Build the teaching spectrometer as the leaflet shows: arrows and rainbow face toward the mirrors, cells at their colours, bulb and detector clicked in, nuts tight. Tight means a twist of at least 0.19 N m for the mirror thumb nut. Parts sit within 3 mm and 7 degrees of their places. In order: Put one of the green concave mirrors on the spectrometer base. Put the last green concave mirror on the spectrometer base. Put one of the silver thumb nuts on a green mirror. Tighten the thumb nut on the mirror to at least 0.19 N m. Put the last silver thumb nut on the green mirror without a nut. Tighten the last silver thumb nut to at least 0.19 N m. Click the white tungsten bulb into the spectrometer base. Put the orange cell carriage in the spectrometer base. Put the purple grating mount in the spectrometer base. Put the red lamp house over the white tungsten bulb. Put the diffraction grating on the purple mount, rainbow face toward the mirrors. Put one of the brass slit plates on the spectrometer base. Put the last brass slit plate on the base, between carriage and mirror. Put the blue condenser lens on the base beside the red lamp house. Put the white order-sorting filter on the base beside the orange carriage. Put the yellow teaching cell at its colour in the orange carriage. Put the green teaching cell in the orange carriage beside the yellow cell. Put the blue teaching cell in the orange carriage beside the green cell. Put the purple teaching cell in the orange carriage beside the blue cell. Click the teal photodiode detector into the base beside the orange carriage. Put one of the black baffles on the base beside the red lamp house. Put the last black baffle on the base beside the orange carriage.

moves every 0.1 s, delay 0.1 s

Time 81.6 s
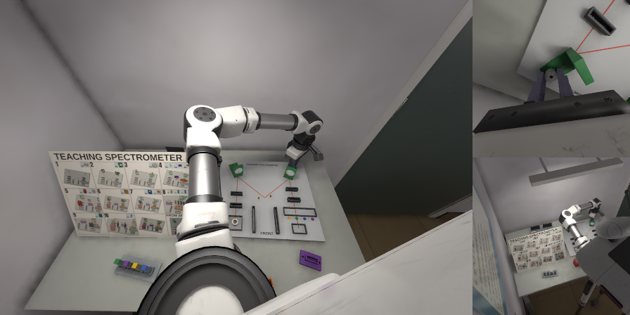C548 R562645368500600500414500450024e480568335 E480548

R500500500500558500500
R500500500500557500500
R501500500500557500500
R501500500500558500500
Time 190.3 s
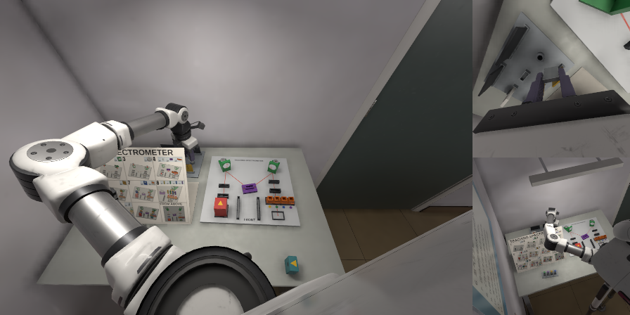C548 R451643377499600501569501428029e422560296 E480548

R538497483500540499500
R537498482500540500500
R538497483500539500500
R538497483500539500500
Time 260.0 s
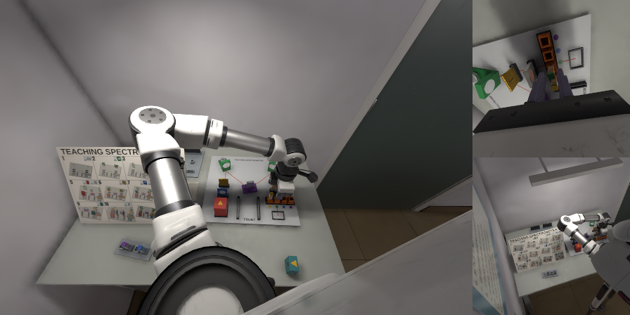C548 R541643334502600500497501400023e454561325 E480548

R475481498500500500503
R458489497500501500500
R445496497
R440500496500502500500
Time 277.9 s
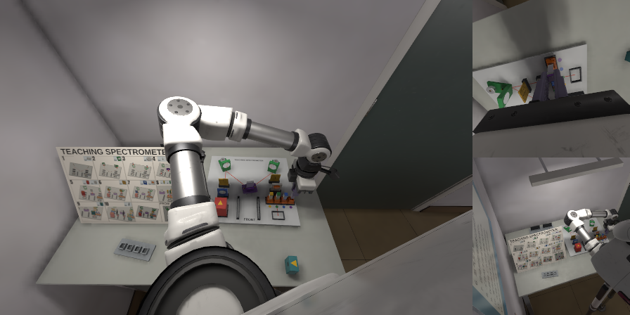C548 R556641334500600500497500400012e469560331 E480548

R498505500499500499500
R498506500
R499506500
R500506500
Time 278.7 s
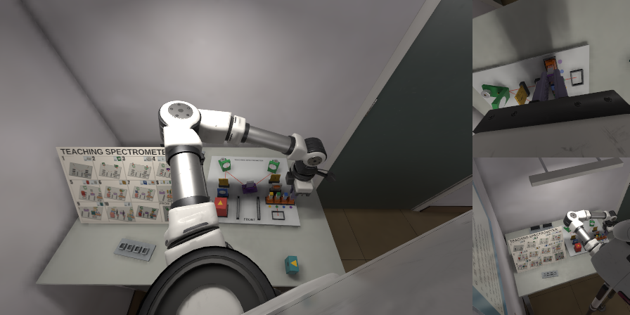C548 R555646334502600499497499400012e468563332 E480548

R500506500
R500506500
R499506500
R499500500
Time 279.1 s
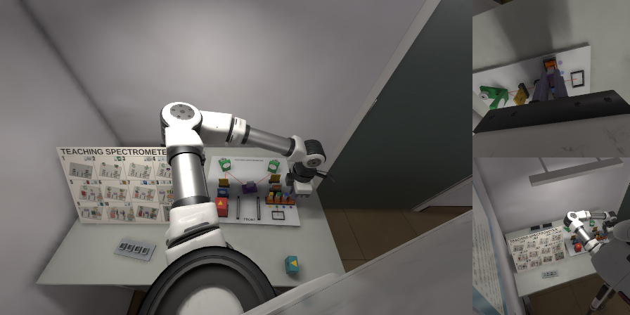C548 R556647334502600499497499400012e468564332 E480548

hold
hold
hold
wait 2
R500500500500500501511
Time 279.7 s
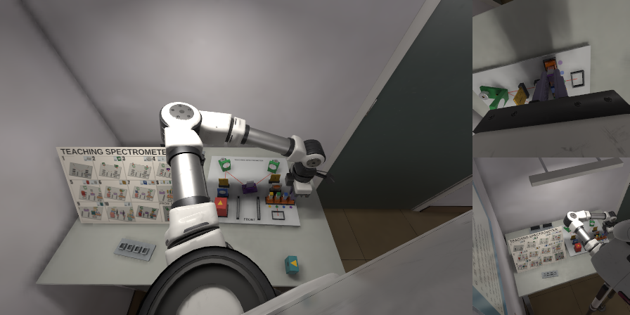C548 R555647334502600499497499400012e468563332 E480548

hold
hold
R499500500
hold
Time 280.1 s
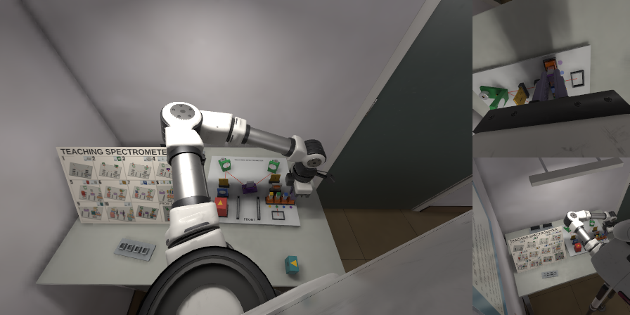C548 R555647334501600499497499400023e468563332 E480548

R500500500
R501495500
R501486500
R499480496500498500500
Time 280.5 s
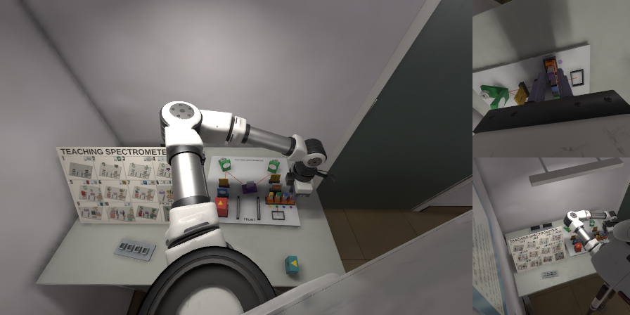C548 R555644334501600499497499400023e468562331 E480548

R497480488500493502500
R495485480499486504520
R494492473499479506500
R492497470499474508500
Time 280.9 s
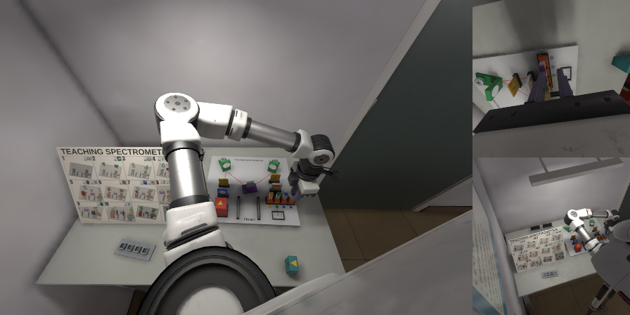C548 R554638326496600498517499401023e469556330 E480548

R491499468498473509500
R492500467497472508500
R492500466496472507500
R493500466495472507500
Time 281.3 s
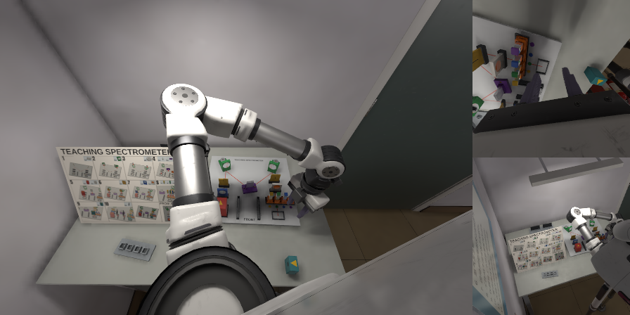C548 R550638311487599490556499417043e474552331 E480548

R493501466494472507500
R494501466494472506500
R494500466494472505500
R494500466493472505500
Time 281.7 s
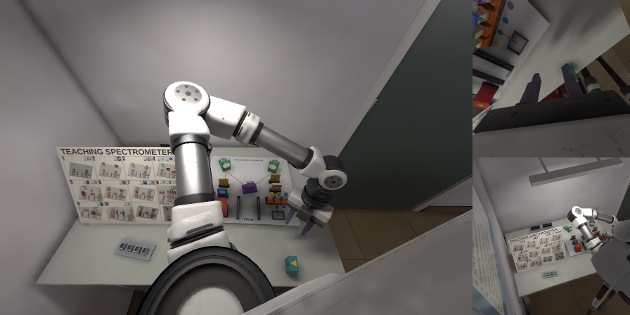C548 R547638296485596476585500447043e474551330 E480548

R494501466492472504500
R495502466492473503500
R496505468493475502500
R497508474494481501500
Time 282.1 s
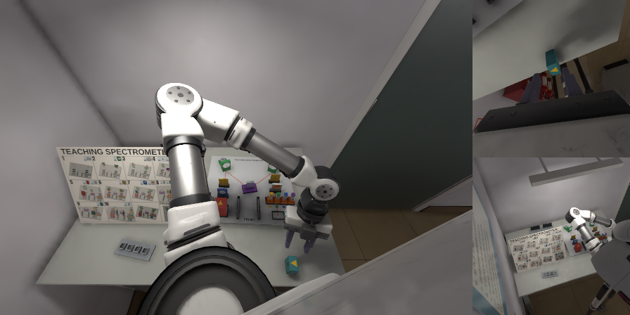C548 R545640282494592461599500485043e469552329 E480548

R498511483496489501500
R499511491
R500507496500499500500
R500503499
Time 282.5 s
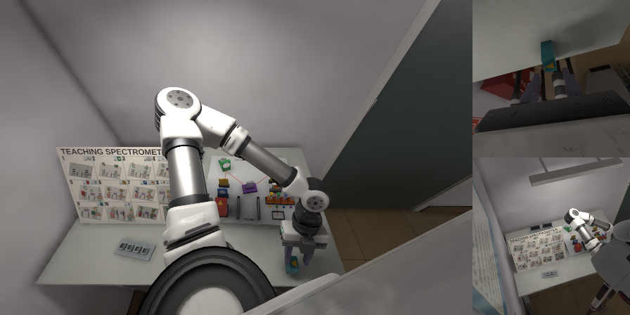C548 R545644277497590457600501495043e469554330 E480548

hold
hold
R499510499500499500500
R499520499
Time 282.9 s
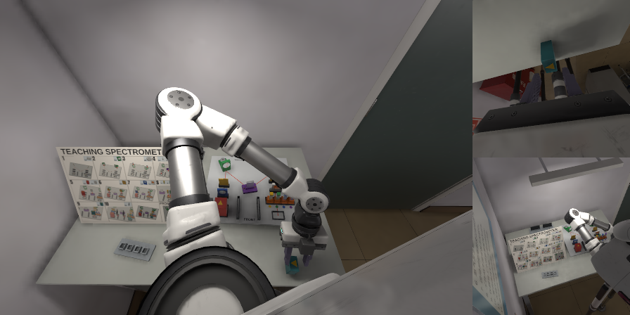C548 R545646277497591458600501496043e470555330 E480548

R499524499
R500522499500500500473
R500513499
hold
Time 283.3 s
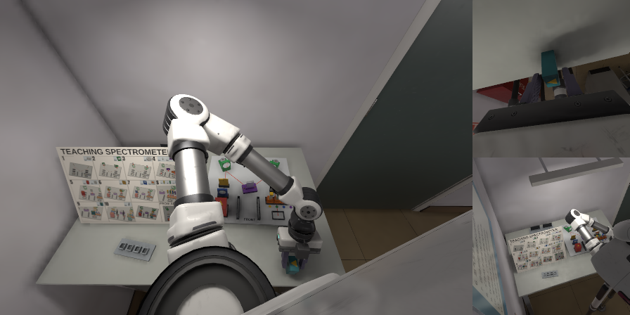C548 R545654276497590457600501496036e472560332 E480548

hold
hold
hold
R500498501
R500491504500503500500
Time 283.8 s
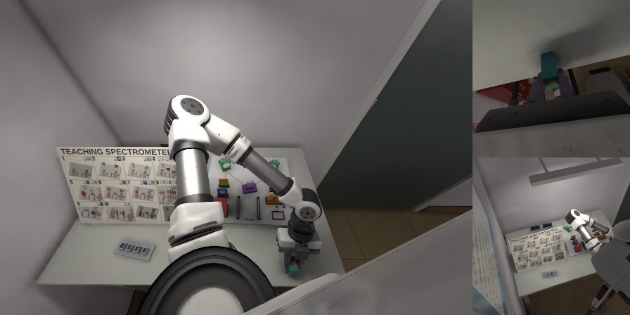C548 R544654277498591458600501496025e472559332 E480548

R499484509500508500500
R497483517500519500500
R496485525500530500500
R496488532500537500500
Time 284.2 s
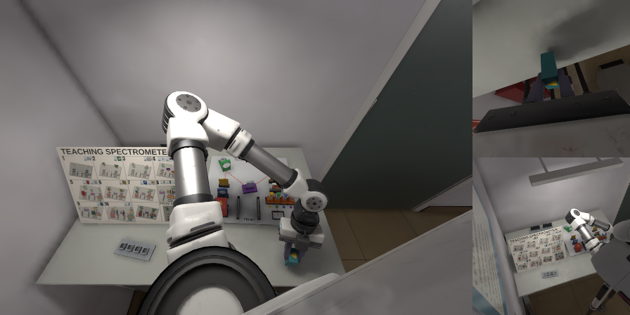C548 R543647284487591460595500469025e473557332 E480548

R496491536500540500500
R496493537500541500500
R496494538500542499500
R497494539501542499500
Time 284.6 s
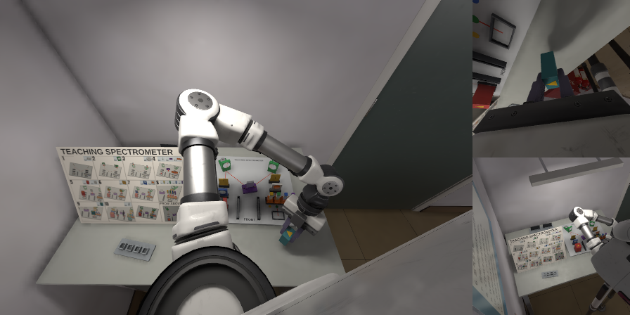C548 R541643299467591474560499420025e480556333 E480548

R497495539501541500500
R498498537501538500500
R499501533500533500500
R499506523500522500500
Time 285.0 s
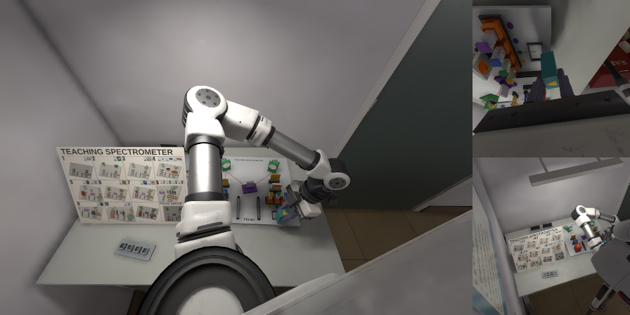C548 R540642315459591496508499400025e483555333 E480548

R499510513500511500500
R500508506501505500500
R500504503
hold
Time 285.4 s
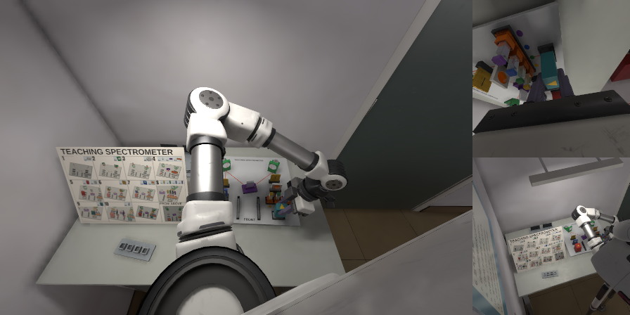C548 R540645319458591501497500400025e484556334 E480548

hold
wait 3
R501501500
R501504500499500500500
R500505500499500501500
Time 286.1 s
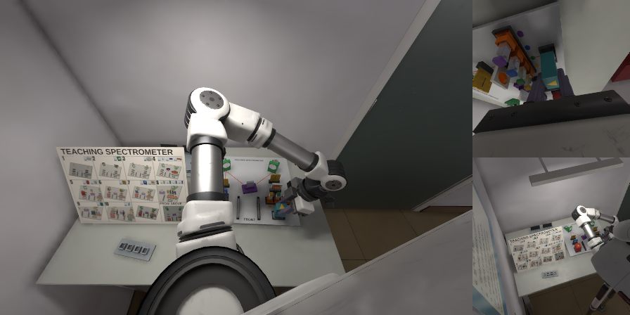C548 R540646319458591501498500400025e484557334 E480548

R500505500
R500505499
R500506499
R500506500
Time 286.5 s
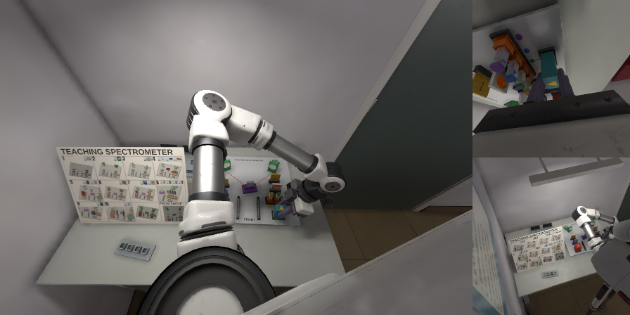C548 R540649319457590501498499400025e485558334 E480548

R501506500
R501506500
R500500500
hold
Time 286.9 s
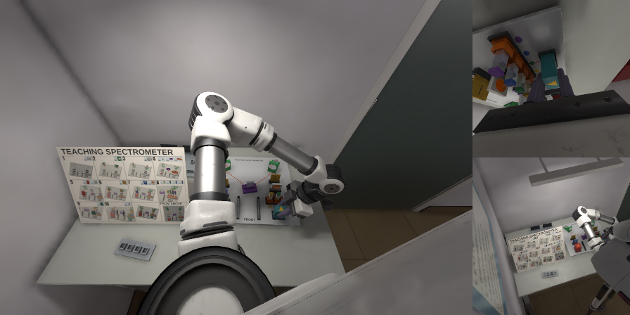C548 R540650319457590501498500400025e486559335 E480548

hold
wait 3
R501502500
R501504499
R500506500
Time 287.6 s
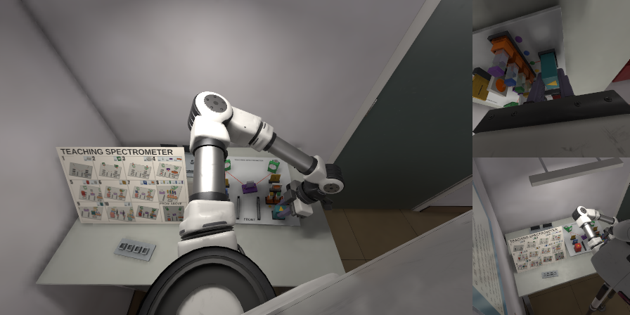C548 R540650319457590501498500400025e486559335 E480548

R500508500
R500509500
hold
R500505499
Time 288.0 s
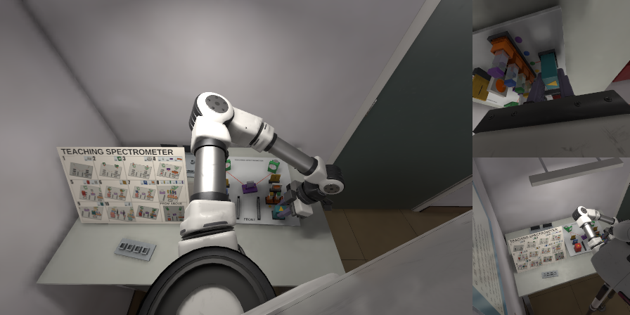C548 R541650319457590501498500400025e487559335 E480548

R500503499
R500500499
R500498500
hold
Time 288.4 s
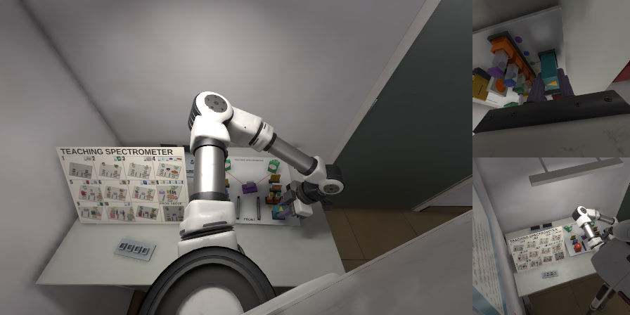C548 R540650319457590501498500400025e486559335 E480548

hold
hold
hold
hold
R500500500500500500500
hold
hold
hold
R500500500500500500511
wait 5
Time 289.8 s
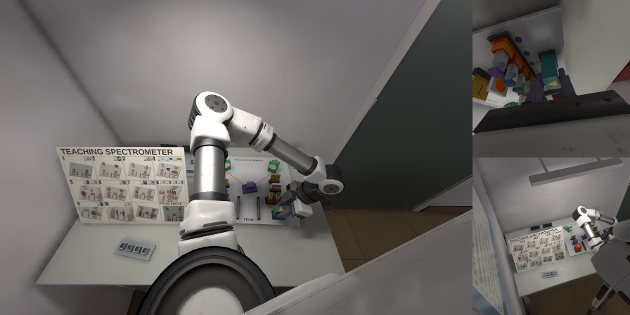C548 R540650319457590501498500400036e486559335 E480548

R500496500
R500485500
R499476501
R494474505500498500500
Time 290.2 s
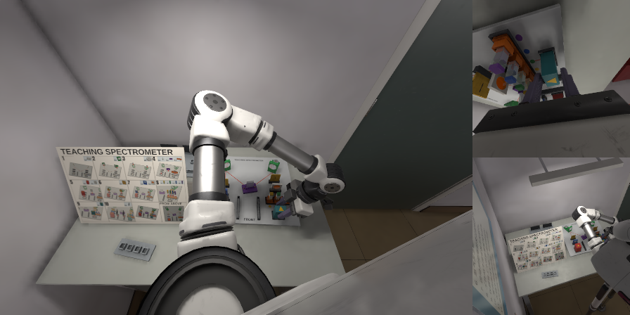C548 R540646319457590501497500400036e484555334 E480548

R487478511499494499485
R477486519499487498500
R470493525500480497500
R468497526501473497500
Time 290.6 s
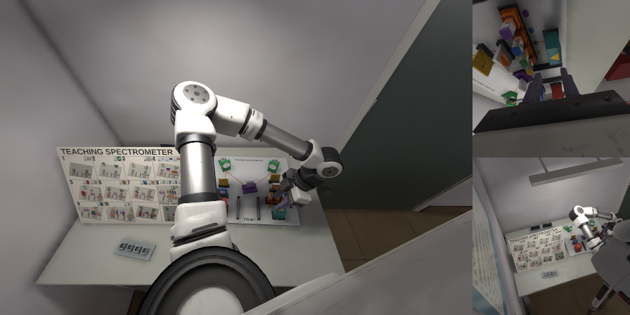C548 R533638325460591495511499401036e471551329 E480548

R468500526502468497500
R468501526502467496500
R469500526502467496500
R469500527503467497500
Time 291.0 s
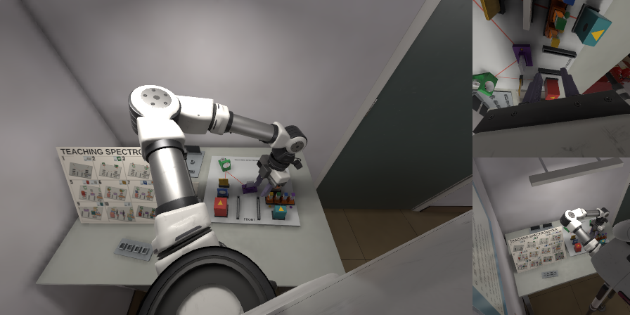C548 R519637336471594480555499417031e454551322 E480548

R469501528504467497500
R470501528504467497500
R469500528504467498500
R469500528504467499500
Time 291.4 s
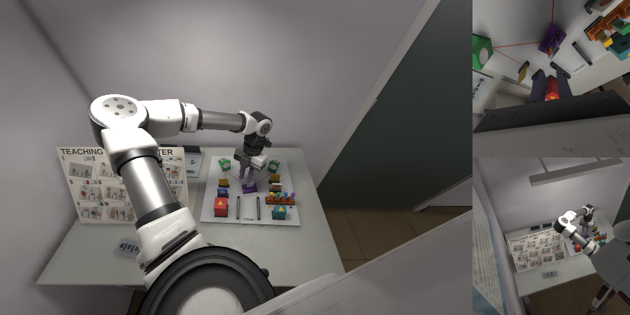C548 R506638348487596475589499454021e442552314 E480548

R469500529505467499500
R469500529505467500500
R468500529505467500500
R468500530505467501500
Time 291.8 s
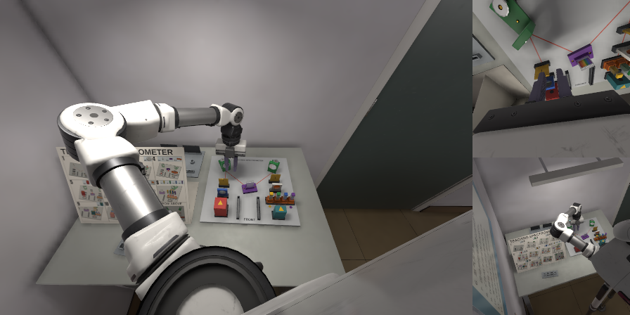C548 R492637360501598478600500503021e435552308 E480548

R468501530505467502500
R467501530505467502500
R467500530505467503500
R467500530504467503500
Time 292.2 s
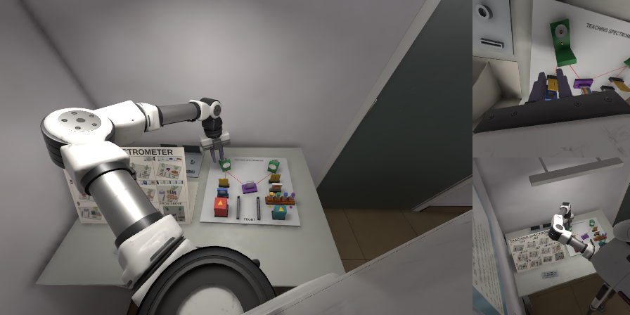C548 R477638373507599487586500551021e432552306 E480548

R467500530504467504500
R466500530503467504500
R466500529503467505500
R466501529502467505500
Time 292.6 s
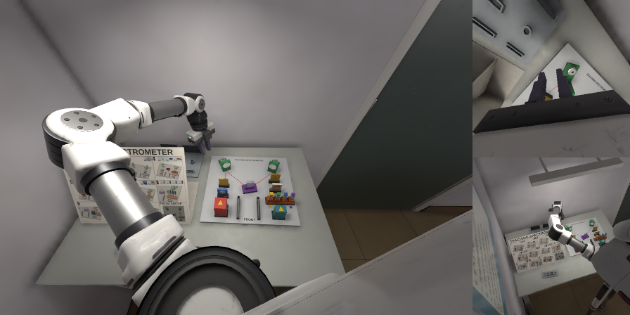C548 R462637386506600495551501586021e434552308 E480548

R469500527502472504500
R478502519501482503500
R486503512501490502500
R489503509501494502500
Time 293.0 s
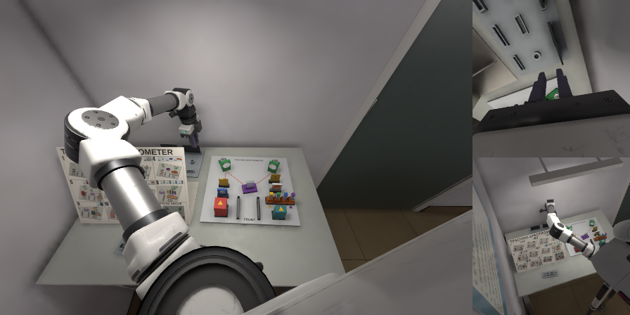C548 R451638396502600499517501598021e437555312 E480548

R488502509500494502500
R488502509500494501500
R490505509500495501500
R491510508500497501500
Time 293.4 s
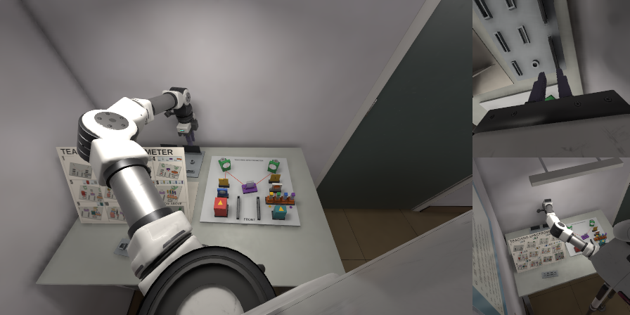C548 R446639400501600499508501600021e439558314 E480548

R493512506
R496508504501499500500
hold
R499500500
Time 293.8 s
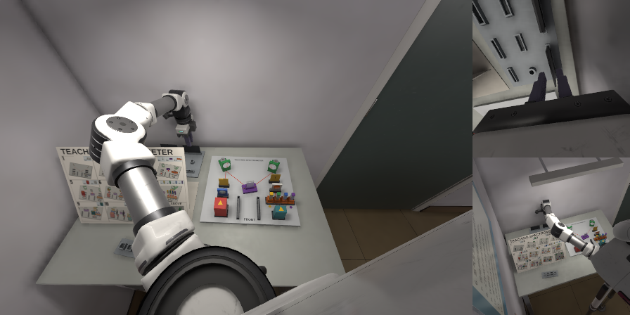C548 R443643402500600500505500600021e440561316 E480548

hold
hold
hold
R501508500
R501515500
